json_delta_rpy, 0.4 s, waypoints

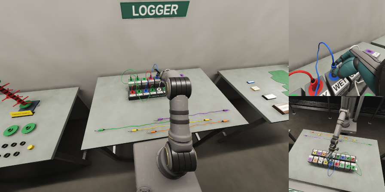R 702 -83 989, 59 40 -70, 56 -83 0, 1, tips 13 30 104, 15 50 106, 6 38 54. Base. Camera 15 147 1546, 63 -10 -77, -16 -99 0

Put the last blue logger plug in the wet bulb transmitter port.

{"arm": {"position": {"x": -1.2, "y": 1.8, "z": -22.4}, "rotation": {"roll": 0.0, "pitch": 0.1, "yaw": 0.0}, "grip": 0.00, "thumb": {"thumb_x": 4.1, "thumb_y": 26.9, "thumb_z": -13.0}, "index": {"index_x": 4.4, "index_y": -29.1, "index_z": -15.0}, "middle": {"middle_x": 0.0, "middle_y": 0.0, "middle_z": -0.2}}, "base": {"forward": -0.1, "left": -0.1, "turn_left": 0.0}}
